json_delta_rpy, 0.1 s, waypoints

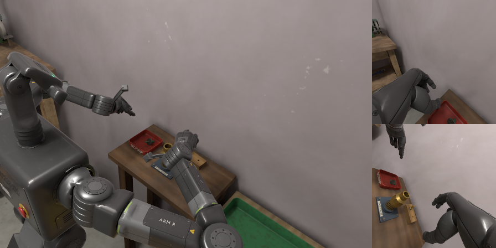R 440 -186 227, 48 2 -88, 69 60 39, 71, tips 15 4 124, 24 90 126, 6 90 125, -10 40 66, -21 39 60. L 502 182 177, 60 -28 -75, -42 -91 0, 15, tips 14 -26 124, 15 -68 126, 7 -43 74, -10 -40 66, -21 -39 60. Base. Camera -246 -673 1040, 63 46 -63, 64 -77 8

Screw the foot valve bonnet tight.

{"right": {"position": {"x": -0.2, "y": 1.4, "z": 0.3}, "rotation": {"roll": 0.0, "pitch": 0.4, "yaw": 0.0}, "thumb": {"thumb_x": -0.1, "thumb_y": -0.3, "thumb_z": -0.2}, "index": {"index_x": 1.3, "index_y": -0.1, "index_z": -0.1}, "middle": {"middle_x": -0.1, "middle_y": -0.1, "middle_z": -0.1}, "ring": {"ring_x": 0.0, "ring_y": 0.0, "ring_z": 0.7}, "little": {"little_x": -0.1, "little_y": 1.0, "little_z": -1.5}}, "left": {"rotation": {"roll": 0.0, "pitch": 0.3, "yaw": -0.4}, "grip": 0.15, "thumb": {"thumb_x": 0.1, "thumb_y": 0.1, "thumb_z": 0.0}, "index": {"index_x": -0.7, "index_y": 0.7, "index_z": -0.1}, "middle": {"middle_x": 0.0, "middle_y": 0.0, "middle_z": -0.3}, "ring": {"ring_x": 0.0, "ring_y": 0.0, "ring_z": 0.1}, "little": {"little_x": 0.1, "little_y": -0.1, "little_z": -0.4}}, "base": {"forward": 0.3, "left": -0.6, "turn_left": 0.0}}
